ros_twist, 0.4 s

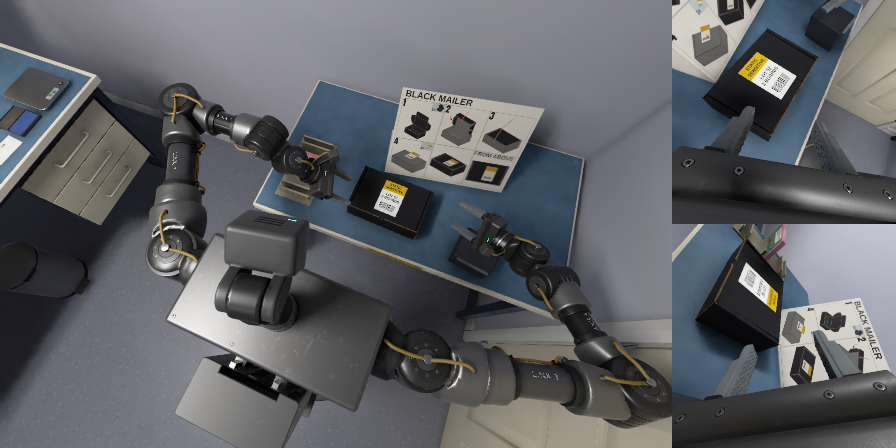R 493 -305 172, 42 84 -35, 45 15 88, 70. L 435 29 196, 22 -67 -71, -95 -31 0, 70. Base. Camera 51 -117 1023, 31 15 -94, 39 -92 -2

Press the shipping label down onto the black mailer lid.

finished: true
